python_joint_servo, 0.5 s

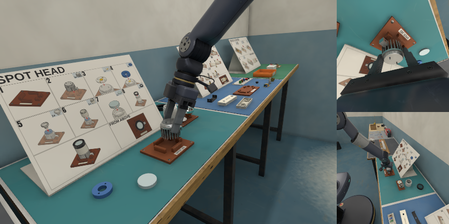R joints -13 48 88 34 33 -78, 554 183 72, 18 35 -92, -90 44 -1, 57. Torso joints 502. Base. Camera 188 565 308, 65 -67 -35, -74 -67 -8
arm.servo_j([-0.227, 0.842, 1.530, 0.586, 0.577, -1.358])
arm.gripper.move(0.057)
torso.move(0.502)
base.move(0.000, 0.000, 0.000)

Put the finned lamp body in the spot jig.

arm.servo_j([-0.243, 0.879, 1.466, 0.589, 0.659, -1.496])
arm.gripper.move(0.047)
